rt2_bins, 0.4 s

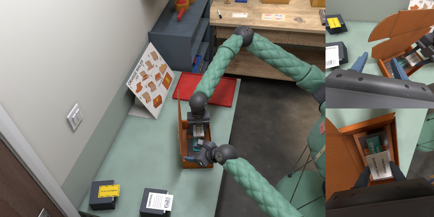R 781 -50 126, 0 0 -100, -100 -2 0, 55. L 821 159 219, 66 -48 -58, -58 -81 1, 66. Base. Camera 817 921 1320, 10 -69 -72, -99 -4 -10

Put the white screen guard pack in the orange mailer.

0 127 126 127 128 128 128 136 128 128 128 128 128 128 103 128 128 128
